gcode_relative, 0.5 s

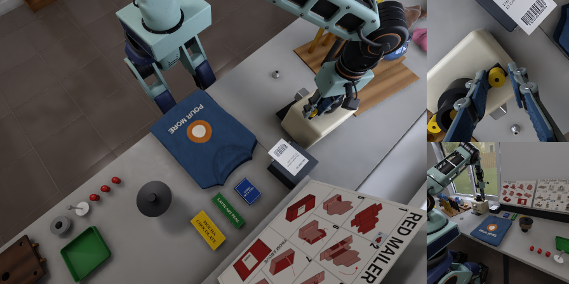R 614 115 196, 0 -1 -100, -54 -84 1, 32. Base. Camera 651 -308 759, -29 22 -93, 68 73 -4

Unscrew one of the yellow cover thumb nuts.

G91 G1 X-0.6 Y0.5 Z0.2 A0.5 B-0.1 C-64.1 S32.4
